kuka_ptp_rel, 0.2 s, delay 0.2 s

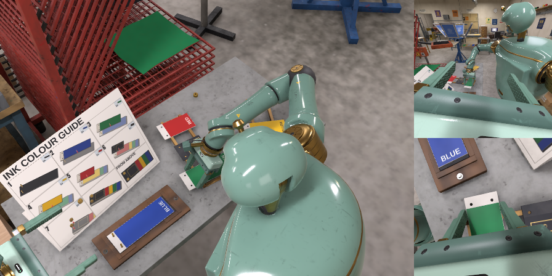R joints 61 74 -80 135 -135 60 -11, 371 -218 25, 25 39 -89, 85 -53 1, 69. L joints 73 60 -34 96 -50 106 -101, 387 228 439, -35 -93 -7, -90 36 -23, 110. Torso joints 313. Base. Camera 8 410 1201, 27 -53 -80, -89 -45 0

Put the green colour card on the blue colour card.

R: PTP_REL {A1 1.78, A2 0.67, A3 1.31, A4 1.48, A5 1.83, A6 2.32, A7 -0.70}
R: GRIP(59.1)
L: PTP_REL {A1 -0.03, A2 0.05, A3 0.03, A4 0.04, A5 0.04, A6 0.00, A7 -0.02}
